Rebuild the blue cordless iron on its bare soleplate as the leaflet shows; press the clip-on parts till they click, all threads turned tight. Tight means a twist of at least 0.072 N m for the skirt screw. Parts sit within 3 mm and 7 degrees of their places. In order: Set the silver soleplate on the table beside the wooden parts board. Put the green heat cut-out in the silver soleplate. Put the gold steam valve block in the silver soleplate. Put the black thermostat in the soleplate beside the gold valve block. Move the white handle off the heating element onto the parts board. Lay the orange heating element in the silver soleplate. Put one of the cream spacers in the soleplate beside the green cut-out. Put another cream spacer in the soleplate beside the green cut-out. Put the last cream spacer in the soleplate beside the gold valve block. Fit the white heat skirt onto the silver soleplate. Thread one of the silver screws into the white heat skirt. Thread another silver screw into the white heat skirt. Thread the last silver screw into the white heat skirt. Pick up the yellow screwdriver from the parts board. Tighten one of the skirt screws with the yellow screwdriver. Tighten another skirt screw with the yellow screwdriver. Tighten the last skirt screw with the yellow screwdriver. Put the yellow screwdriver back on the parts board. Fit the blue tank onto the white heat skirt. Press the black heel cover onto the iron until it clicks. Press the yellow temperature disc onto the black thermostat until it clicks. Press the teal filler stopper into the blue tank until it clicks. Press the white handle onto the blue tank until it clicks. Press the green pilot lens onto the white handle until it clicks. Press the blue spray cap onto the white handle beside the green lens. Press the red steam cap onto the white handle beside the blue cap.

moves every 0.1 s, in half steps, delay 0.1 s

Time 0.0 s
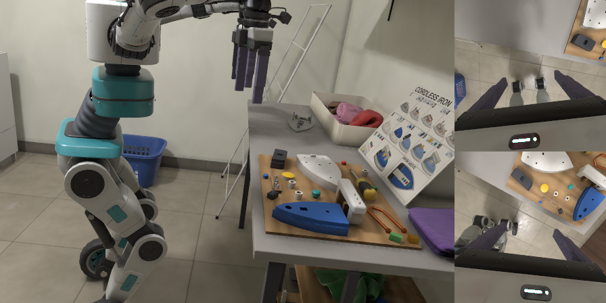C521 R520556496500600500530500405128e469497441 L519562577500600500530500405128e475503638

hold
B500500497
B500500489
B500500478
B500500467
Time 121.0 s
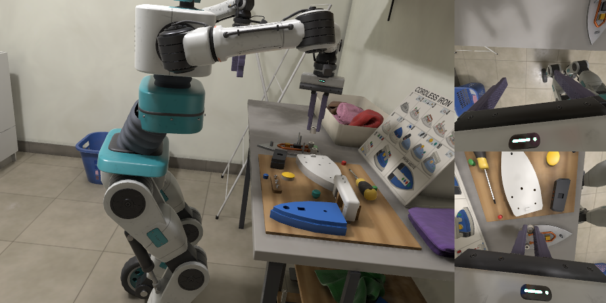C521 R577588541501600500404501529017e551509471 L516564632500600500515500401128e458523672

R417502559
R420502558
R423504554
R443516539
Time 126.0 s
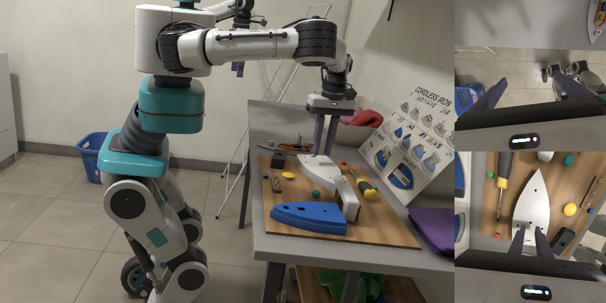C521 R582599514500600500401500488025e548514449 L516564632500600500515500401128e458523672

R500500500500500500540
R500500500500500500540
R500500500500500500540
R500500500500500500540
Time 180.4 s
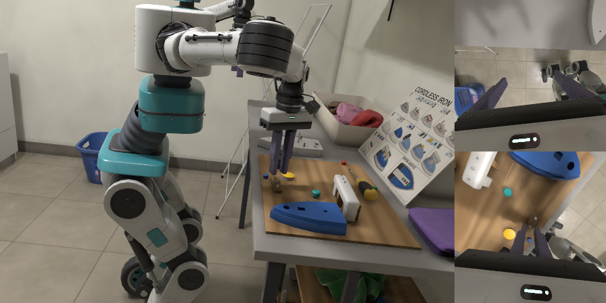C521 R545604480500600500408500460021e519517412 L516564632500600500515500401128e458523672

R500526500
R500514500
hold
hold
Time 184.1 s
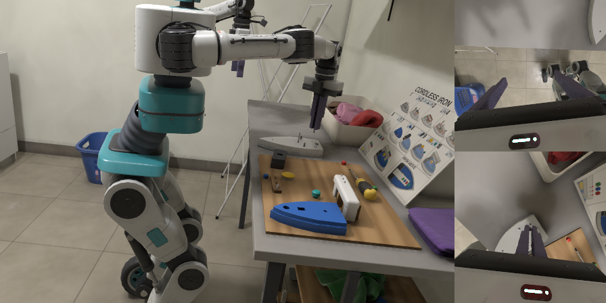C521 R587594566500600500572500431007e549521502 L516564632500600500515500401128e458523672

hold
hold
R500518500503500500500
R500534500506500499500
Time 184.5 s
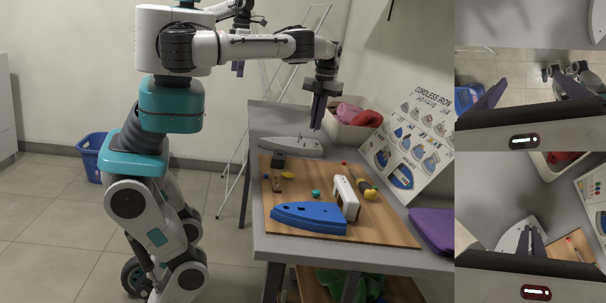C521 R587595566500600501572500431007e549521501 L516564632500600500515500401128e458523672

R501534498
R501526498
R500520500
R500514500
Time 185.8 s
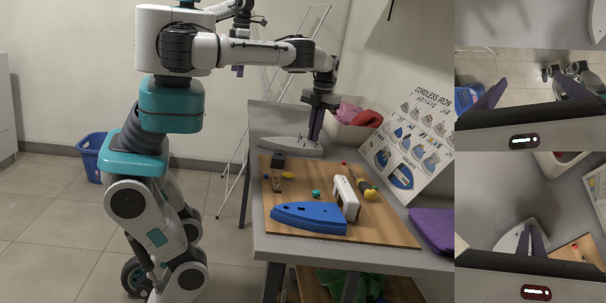C521 R587605566501600503572502431007e550527500 L516564632500600500515500401128e458523672

R502502501500550500500
R500502500500598500500
R500502500500614500500
R500502500500616500500e498490509
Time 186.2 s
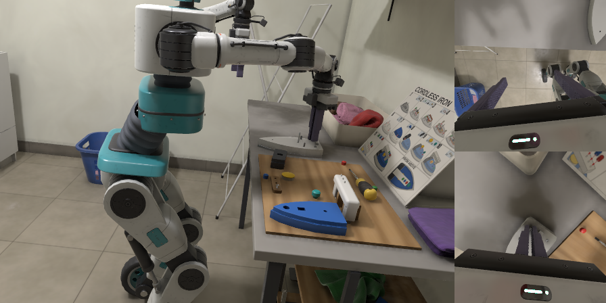C521 R587605566502600502533501406007e550526500 L516564632500600500515500401128e458523672

R502502501500616500500
R502502501500616500500
R502502501500616500500
R502502501500616500500
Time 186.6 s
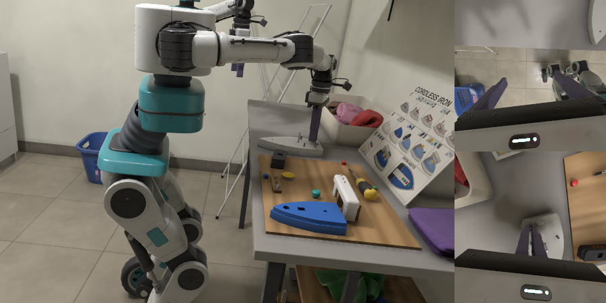C521 R587605566503600499448501415007e549524502 L516564632500600500515500401128e458523672

R502502501500616500500
R502502501501616498500
R502502501501616498500
R502502501500616500500e493494515
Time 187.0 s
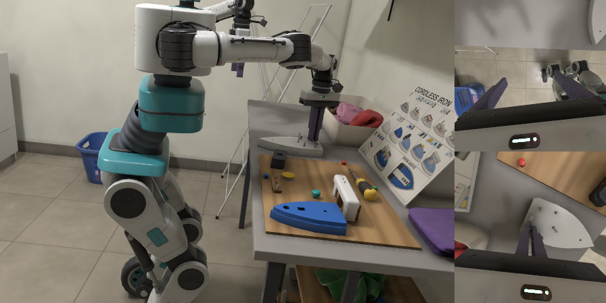C521 R587605566501600498401501486007e548524504 L516564632500600500515500401128e458523672

R502502501500616500500
R502502501498616499500
R502502501498616499500
R502500501501616498500
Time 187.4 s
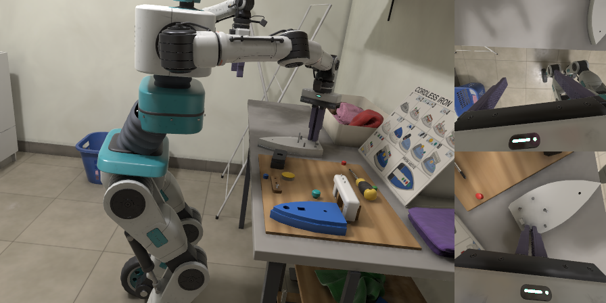C521 R587605566499600497427501568007e547524507 L516564632500600500515500401128e458523672

R502500501501616498500
R502500501500616500500
R502500501500616500500
R502500501500616500500
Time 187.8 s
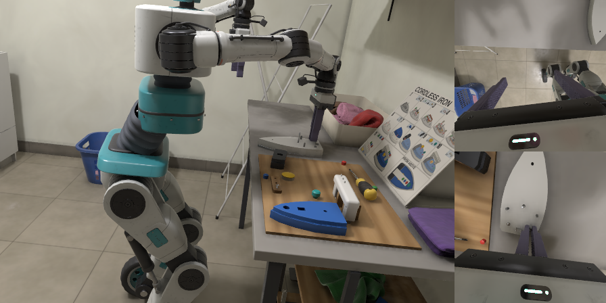C521 R587605566497600499495501600007e547523507 L516564632500600500515500401128e458523672

R500500500500616500500
R500500500500616500500
R500500500500616500500
R500500500500616500500e500482500
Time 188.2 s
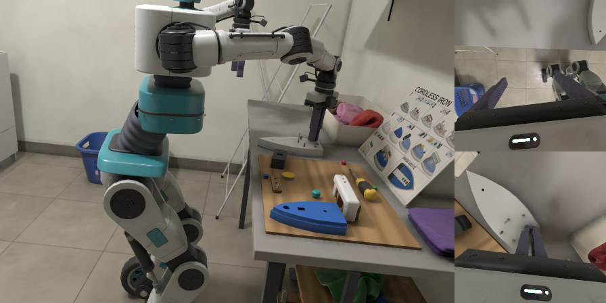C521 R587605566497600502574501567007e548521505 L516564632500600500515500401128e458523672

R500500500499616502500
R500500500499608502500
R500500500500566500500
R500500500500522500500
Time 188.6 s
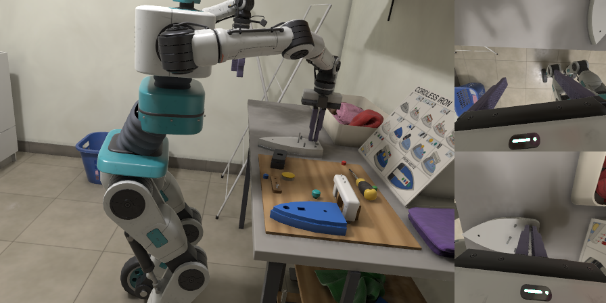C521 R587605566499600503598501482007e547517505 L516564632500600500515500401128e458523672

hold
hold
R500500500500500500510
R500500500500500500506
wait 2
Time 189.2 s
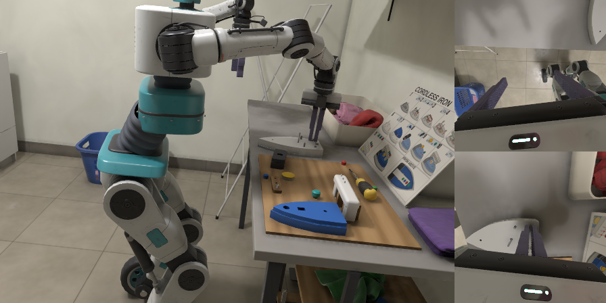C521 R587605566499600503598501478007e547517505 L516564632500600500515500401128e458523672

R500502500500474500500
R500500500498428499500
R500500500498396499500
R500500500497386497500
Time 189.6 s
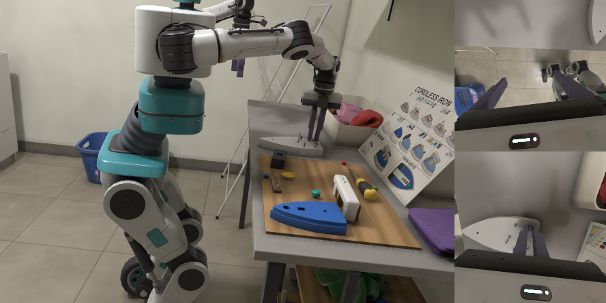C521 R587605566499600502600501504013e547518505 L516564632500600500515500401128e458523672

R502500501497384497500
R502500501498384499500
R500500500500384497500
R500500500501386498500
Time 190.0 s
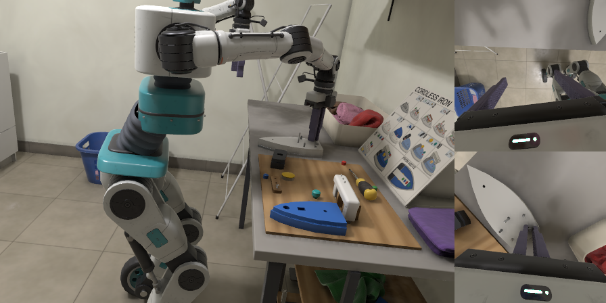C521 R588605566499600500561501579013e547521506 L516564632500600500515500401128e458523672

R500500500500386500500
R501502498500384500500
R500500500500384500500e502500501
R500500500500386500500
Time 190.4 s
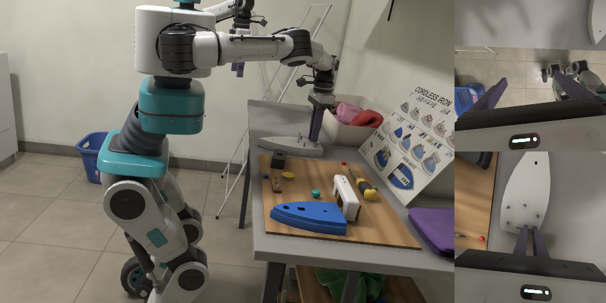C521 R588605566500600500478500598013e548522504 L516564632500600500515500401128e458523672

R500500500500386500500
R500502500500384500500
R500500500500384500500
R500500500500384500500
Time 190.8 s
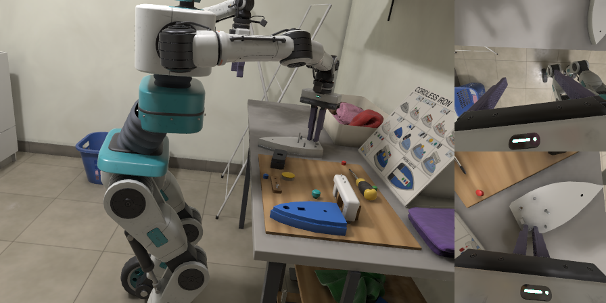C521 R588605566500600500411500546013e548523504 L516564632500600500515500401128e458523672

R500500500502384501500
R500500500500386500500
R500500500500386500500
R500500500500384500500
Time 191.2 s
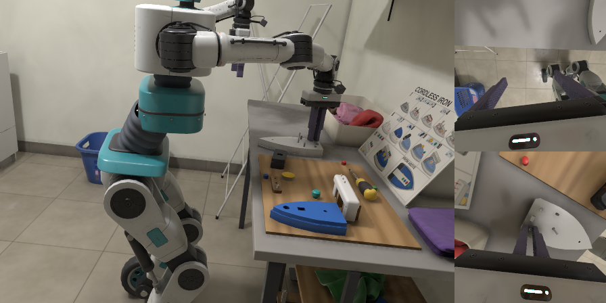C521 R588605566500600500408500461013e549525503 L516564632500600500515500401128e458523672

R500500500500384500500
R500500500500384500500
R500500500500384500500
R500500500500386500500
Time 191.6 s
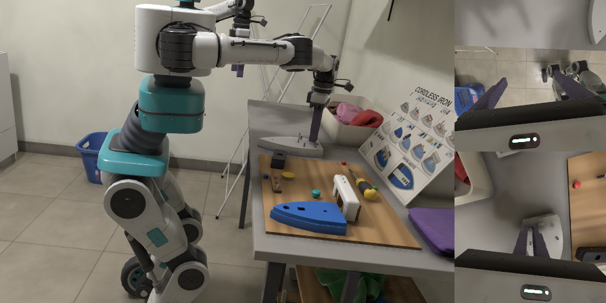C521 R588605566500600500472500404013e549526503 L516564632500600500515500401128e458523672

R500500500498386499500
R500500500498384499500
R500500500500410500500
R500500500500458500500
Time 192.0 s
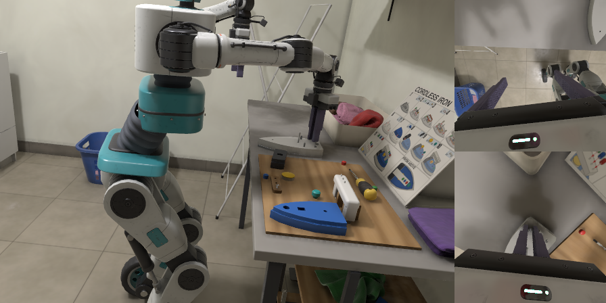C521 R588605566500600500555500417013e549527503 L516564632500600500515500401128e458523672

hold
R500500500
hold
R500500500500500500487
hold
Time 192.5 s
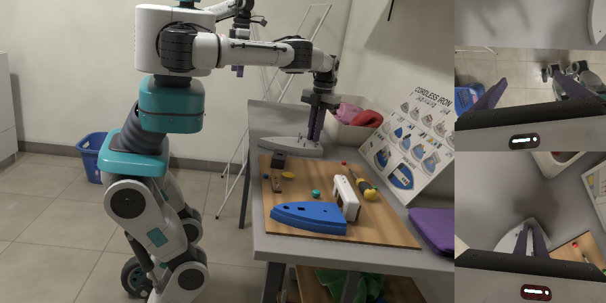C521 R588605566500600500570500428013e549527503 L516564632500600500515500401128e458523672

hold
hold
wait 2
R500500500500526500500
R500500500500574500500
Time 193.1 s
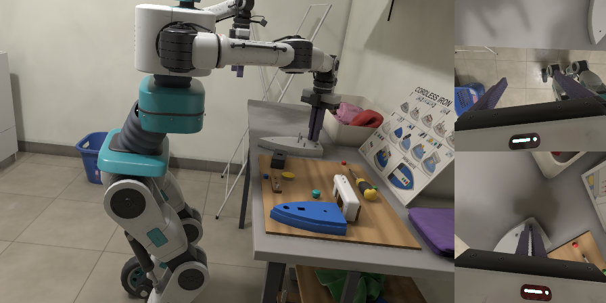C521 R588605566500600500570500429007e549527503 L516564632500600500515500401128e458523672

R500500500500606500500e499490504 Le501500498
R500500500500614500500
R500500500500614500500
R500500500500616500500
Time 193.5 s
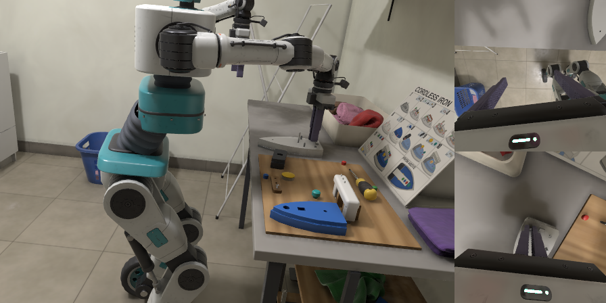C521 R588605566500600500519500402007e549526503 L516564632500600500515500401128e458523672

R500500500500616500500
R500500500500616500500
R500500500500616500500
R500500500500616500500
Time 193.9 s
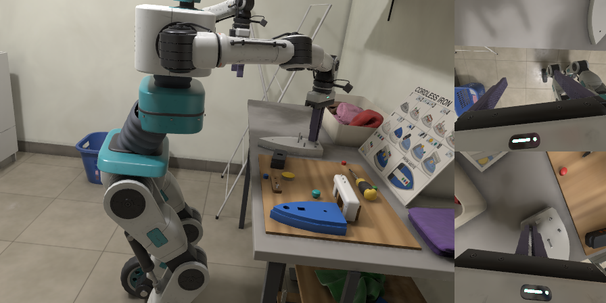C521 R588605566500600500428500430007e548525503 L516564632500600500515500401128e458523672

R500500500500614500500
R499500502500614500500
R499500502500616500500e497486503
R502500501500616500500
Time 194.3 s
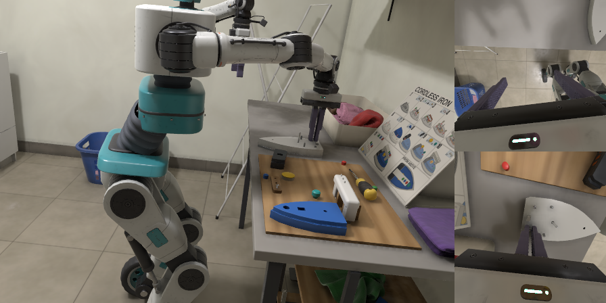C521 R587605566500600500401500510007e548525504 L516564632500600500515500401128e458523672

R502500501500616500500
R502500501498616499500
R500502500498616499500
R500502500500616497500
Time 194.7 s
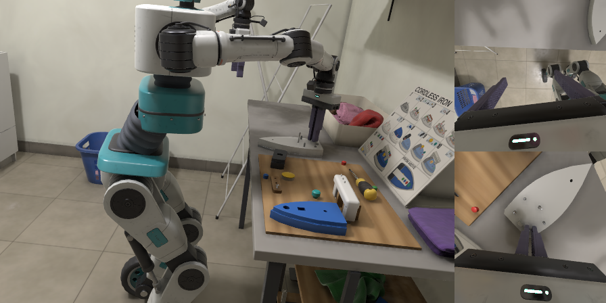C521 R587605566499600500445500583007e548523505 L516564632500600500515500401128e458523672

R500502500500616500500
R500502500500616500500
R500502500500616500500
R500502500500614500500
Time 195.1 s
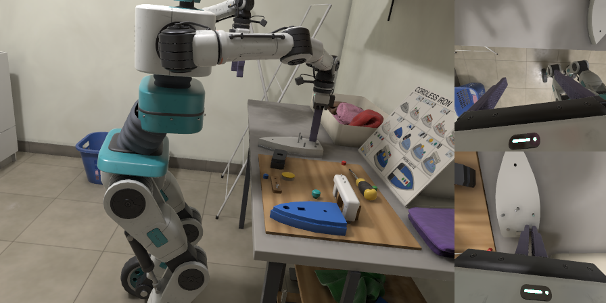C521 R587605566500600500530500595007e548521505 L516564632500600500515500401128e458523672

R500502500500616500500
R500502500500616500500
R500502500500616500500
R501502498499616502500
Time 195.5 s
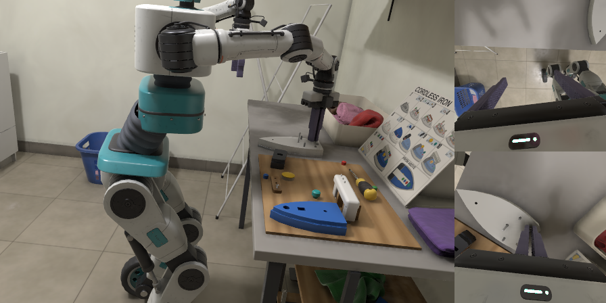C521 R588605566500600500588500548007e547519505 L516564632500600500515500401128e458523672

R501502498499588502500
R501502498500542500500
hold
hold
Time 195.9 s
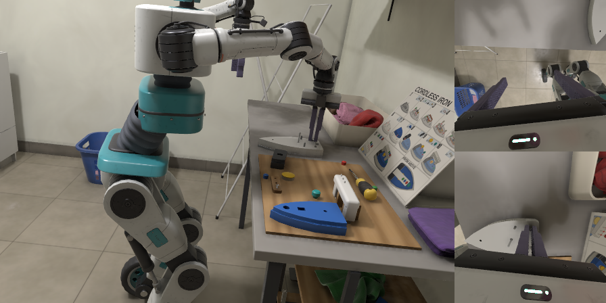C521 R588605566500600500598500478007e547518506 L516564632500600500515500401128e458523672

R500502500500500500510
R500502500500500500506
hold
hold
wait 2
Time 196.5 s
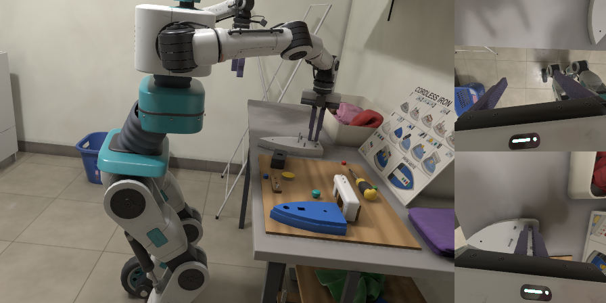C521 R588605566500600500597500476011e547518506 L516564632500600500515500401128e458523672

R500498500500492500500
R500498500500452500500e500500503
R500500500500408500500
R502500501500388500500
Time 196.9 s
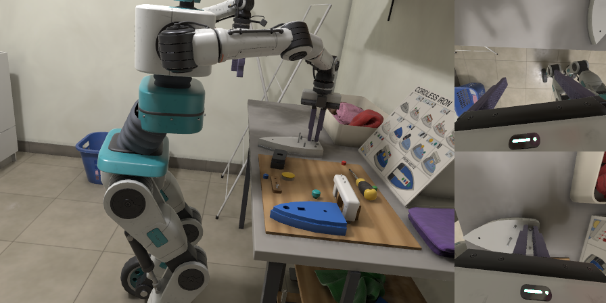C521 R588606566500600500600500492013e547518506 L516564632500600500515500401128e458523672

R500500500500384500500
R500500500500384500500
R500500500500384500500
R500500500500384500500
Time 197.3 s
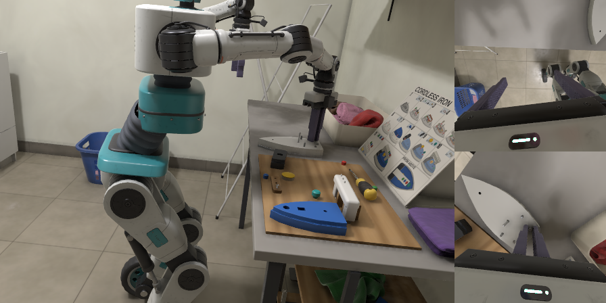C521 R588606566500600500578500562013e547521506 L516564632500600500515500401128e458523672

R500500500501384498500
R500500500501384498500
R500500500500384500500
R500500500500384500500
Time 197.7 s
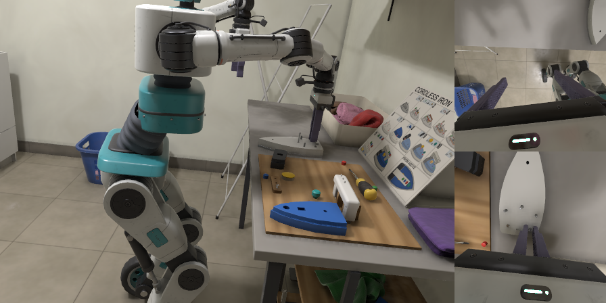C521 R588606566500600500501500600013e548522504 L516564632500600500515500401128e458523672

R500500500500384500500
R500500500500384500500
R502500501500384500500
R500502500500384500500e500500503
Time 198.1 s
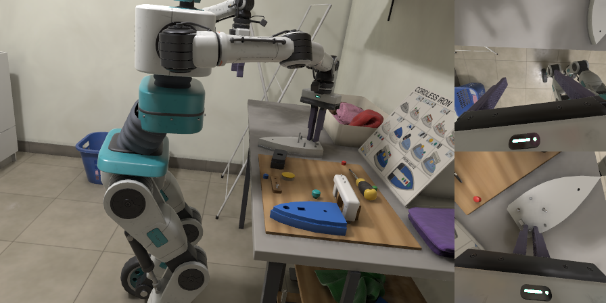C521 R588605566500600500417500556013e548524504 L516564632500600500515500401128e458523672

R500502500500384500500
R500500500500384500500
R500500500500384500500
R500500500500384500500
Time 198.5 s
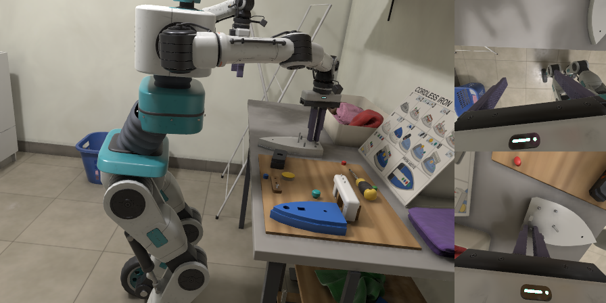C521 R588606566500600500402500482013e548525504 L516564632500600500515500401128e458523672

R500500500499384502500
R500500500499384502500
R499500502500384500500
R500500500500384500500
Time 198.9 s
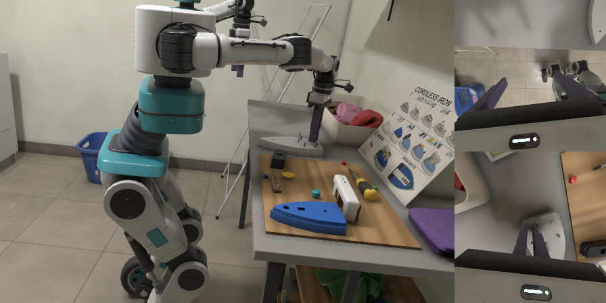C521 R588606566500600500462500408013e548526504 L516564632500600500515500401128e458523672

R500500500500384500500
R500500500500384500500
R500500500500392500500
R500500500500434500500
